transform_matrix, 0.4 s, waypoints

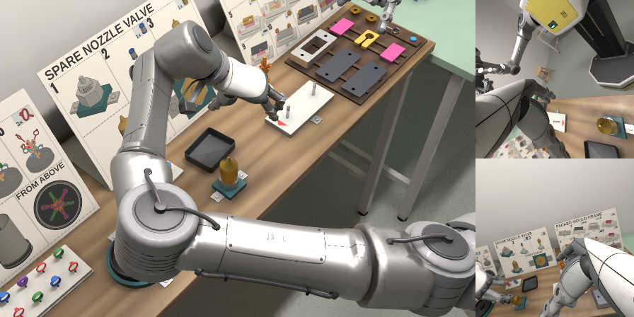R 565 -20 1200, -5 74 -67, 99 -5 -13, 71, tips 9 -10 133, 16 108 136, 6 47 81, -10 43 72. L 569 244 1067, 33 -14 -93, 53 85 6, 104, tips 9 10 133, 26 -112 135, 6 -113 135, -11 -44 72. Camera -91 665 1887, 53 -33 -78, -53 -85 0
right matrix: 0.126 0.991 -0.053 0.565 0.668 -0.046 0.743 -0.020 0.733 -0.129 -0.667 1.200; gripper: 0.071; thumb: 0.009 -0.010 0.133; index: 0.016 0.108 0.136; middle: 0.006 0.047 0.081; ring: -0.010 0.043 0.072
left matrix: -0.785 0.525 0.330 0.569 0.510 0.849 -0.138 0.244 -0.352 0.060 -0.934 1.067; gripper: 0.104; thumb: 0.009 0.010 0.133; index: 0.026 -0.112 0.135; middle: 0.006 -0.113 0.135; ring: -0.011 -0.044 0.072

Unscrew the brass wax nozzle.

right matrix: 0.126 0.991 -0.052 0.565 0.667 -0.045 0.743 -0.020 0.734 -0.128 -0.667 1.200; gripper: 0.072; index: 0.017 0.112 0.134; middle: 0.007 0.047 0.082; ring: -0.010 0.043 0.071
left matrix: -0.985 0.155 0.081 0.564 0.154 0.988 -0.012 0.275 -0.082 0.001 -0.997 1.066; ring: -0.011 -0.043 0.072
